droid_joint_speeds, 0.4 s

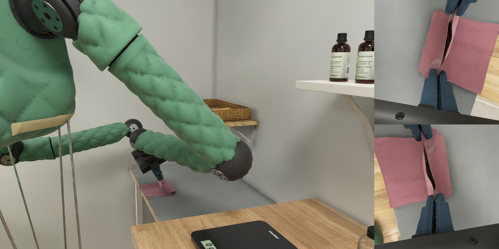R joints 38 29 -80 108 13 -82 19, 636 8 883, 50 0 -87, 75 -50 43, 2. L joints 14 24 -32 102 41 -76 -92, 695 91 883, 22 -41 -89, -76 50 -42, 2. Torso joints 942. Base. Camera -360 -895 1360, 78 60 -18, 61 -80 0

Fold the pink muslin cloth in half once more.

[-0.09, -0.09, -0.11, -0.09, -0.28, -0.03, 0.09, 1.00, -0.20, 0.07, 0.06, 0.01, 0.01, 0.33, -0.16, 0.98, 0.003, 0.000, 0.000, 0.000]
